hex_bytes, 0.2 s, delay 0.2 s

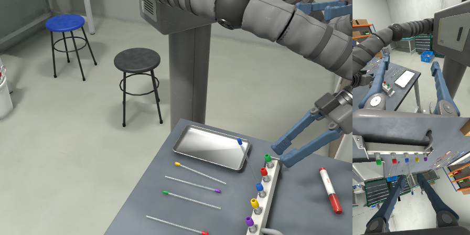R 234 520 514, -74 63 -24, 12 -23 -97, 34. L 351 328 834, -98 7 -20, -17 28 94, 124. Camera 676, 0 63 78, 100 1 0

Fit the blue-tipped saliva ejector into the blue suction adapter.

done
